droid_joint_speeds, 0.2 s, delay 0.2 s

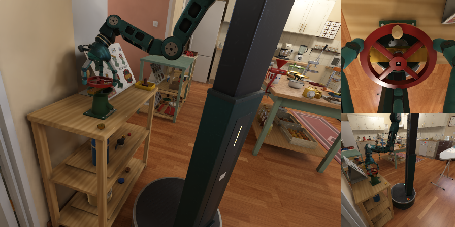R joints -36 15 93 32 -84 127, 384 296 167, 0 0 -100, 6 -100 0, 122, tips 0 -69 154, 60 35 153, -60 35 153. Torso joints 829. Base. Camera -400 632 438, 62 -66 -43, -67 -73 15

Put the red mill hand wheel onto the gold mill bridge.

[0.00, -0.01, -0.09, 0.01, 0.08, -0.05, 0.28, 0.000, 0.000, 0.000, 0.000, 0.005, 0.000, 0.000, 0.000, 0.000, 0.000, 0.000, 0.000, 0.00]
